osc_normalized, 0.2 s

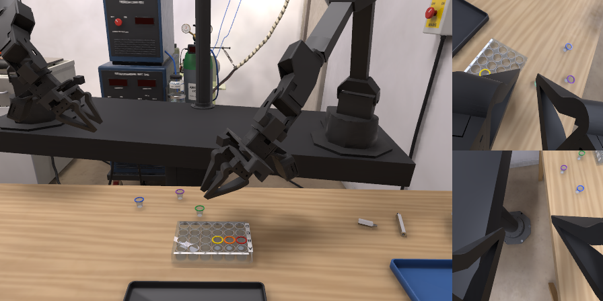R 294 -150 123, -14 62 -77, 95 29 6, 66. L 450 142 72, 29 -60 -75, -90 -43 -1, 24. Camera 934 225 364, -91 -11 -40, -13 99 3

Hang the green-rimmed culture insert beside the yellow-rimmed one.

[0.000, 0.000, 0.000, 0.000, 0.000, 0.000, -1.00, -0.118, -0.065, -0.072, -0.018, -0.033, -0.056, 0.28]
